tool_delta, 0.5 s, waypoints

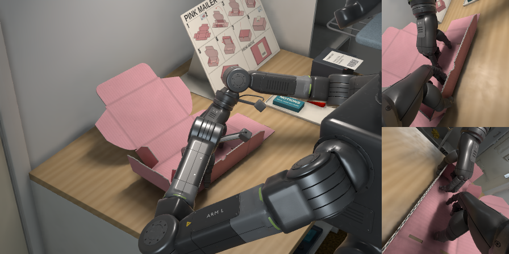R 57 1028 1277, -6 100 5, -66 0 -75, 56, tips 15 -1 124, 15 96 125, 6 43 74, -10 40 66, -21 39 59. L 39 1018 1158, 3 99 -12, 18 -12 -98, 41, tips 15 -19 124, 24 -75 126, 6 -75 125, -10 -40 66, -21 -39 60. Base. Camera 1044, 0 59 81, 100 0 0

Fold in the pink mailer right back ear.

R501492483500501500495t500504500i500498500m500500500r500500500l500500500 L500498514489503500499t499500501i500499500m500501500r500500500l500500500 B500500500
